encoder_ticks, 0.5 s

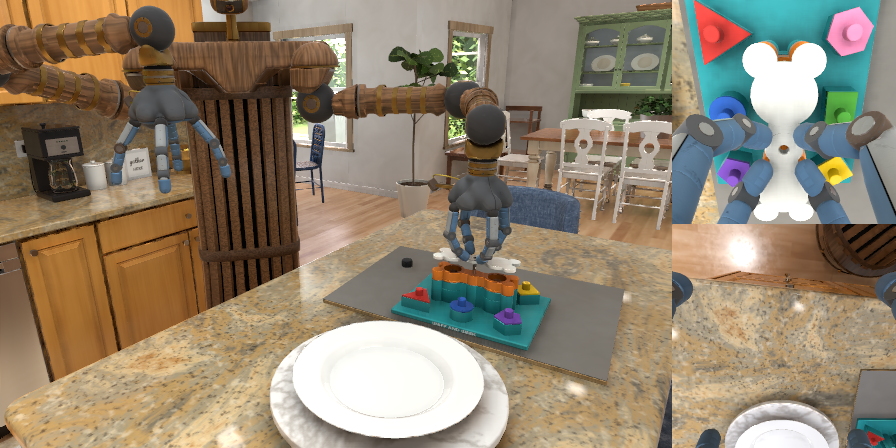R joints 47 105 -76 118 110 -95 -17, 569 -145 353, 0 0 -100, 0 100 0, 195, tips 0 -110 179, 109 0 179, 0 109 179, -109 0 179. L joints 66 91 -94 92 91 -86 25, 696 496 154, -1 0 -100, -100 2 1, 32, tips 0 25 177, 26 -2 178, 1 -27 177, -27 1 177. Torso joints 403. Base. Camera 1589 2 543, -93 19 -31, 20 98 -3
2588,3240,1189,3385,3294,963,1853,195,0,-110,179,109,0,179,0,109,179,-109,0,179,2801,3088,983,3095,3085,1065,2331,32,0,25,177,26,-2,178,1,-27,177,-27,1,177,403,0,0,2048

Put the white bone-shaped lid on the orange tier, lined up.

2589,3239,1188,3384,3294,963,1852,195,0,-110,179,109,0,179,0,109,179,-109,0,179,2802,3082,980,3097,3079,1070,2344,17,0,23,176,21,0,176,0,-22,175,-23,0,175,403,0,0,2048
